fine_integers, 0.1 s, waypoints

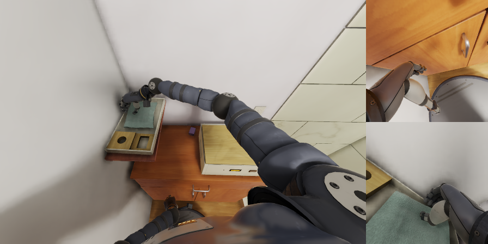R 662 90 1108, 12 32 -94, 33 88 34, 25, tips 15 27 124, 21 67 125, 4 67 126, -13 67 122, -28 69 110. L 240 -5 566, -26 0 -97, -97 0 26, 96, tips 15 12 123, 21 -106 124, 4 -106 125, -13 -107 122, -28 -104 102. Base. Head -19 49. Camera 124 -25 1562, 62 -21 -75, -32 -95 0
66167,9026,110800,5357,29816,5238,2516,1502,2661,12411,2060,6697,12504,395,6658,12571,-1272,6726,12169,-2798,6887,10962,24039,-475,56571,20859,-20815,-2727,9600,1509,1200,12309,2110,-10569,12422,399,-10623,12529,-1254,-10686,12156,-2815,-10439,10221,0,0,0,-3295,8533

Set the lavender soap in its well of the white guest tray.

65842,8238,111916,5349,29827,5191,2521,1488,2675,12410,2112,6741,12498,397,6667,12569,-1267,6696,12157,-2792,6894,10960,24052,-453,56575,20734,-20861,-2616,9600,1505,1197,12309,2112,-10564,12424,399,-10617,12530,-1256,-10692,12153,-2816,-10435,10223,8,0,7,-3203,8544
